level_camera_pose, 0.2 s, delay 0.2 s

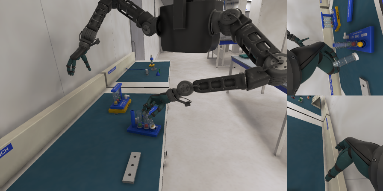R -386 229 985, 0 100 0, -64 0 -77, 96, tips 15 -12 123, 21 106 124, 4 106 125, -13 107 122. L -1 405 732, -66 61 -44, 56 0 -83, 24, tips 15 -27 125, 24 -65 126, 6 -66 125, -10 -42 56. Base. Camera 555, -2 38 92, 100 5 0
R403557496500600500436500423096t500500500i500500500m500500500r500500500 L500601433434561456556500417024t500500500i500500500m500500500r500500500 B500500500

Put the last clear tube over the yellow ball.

L506601445414531460542499409009t501488498i499508498m501504499r500499500
